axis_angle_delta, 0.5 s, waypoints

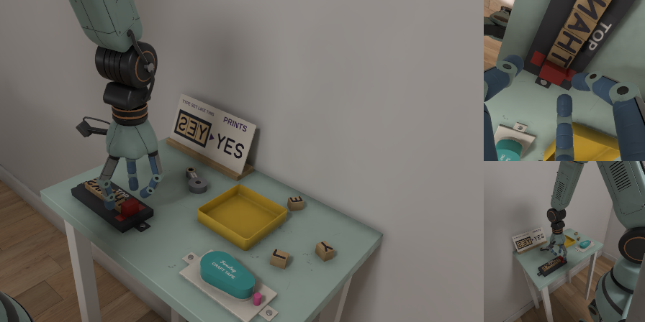R 342 25 63, 0 0 -100, 99 -15 0, 44, tips 0 -56 149, 15 9 147, -15 9 147. Base. Camera -147 -479 550, 75 42 -52, 53 -85 7

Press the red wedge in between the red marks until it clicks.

position: -0.1 0.0 -2.0; rotation: 0.38 0.93 0.03 0.4; gripper: 4.4; thumb: 0.0 0.0 0.0; index: 0.0 -0.1 0.1; middle: 0.0 0.0 0.0
